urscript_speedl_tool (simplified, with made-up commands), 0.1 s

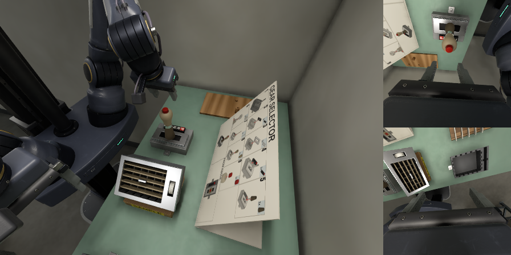R -243 308 79, 0 100 0, -45 0 -89, 110. L -90 343 438, 12 91 39, -96 0 29, 51. Base. Camera 592, -2 75 66, 100 2 0

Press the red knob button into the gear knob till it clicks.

right: speedl(in_tool([0.000, 0.000, 0.000, 0.00, 0.00, 0.00]), a=5)
right: rq_move(0)
left: speedl(in_tool([-0.158, -0.026, -0.055, 0.00, 0.00, 0.00]), a=5)
left: rq_move(93)
set_base([0.000, 0.000, 0.00])
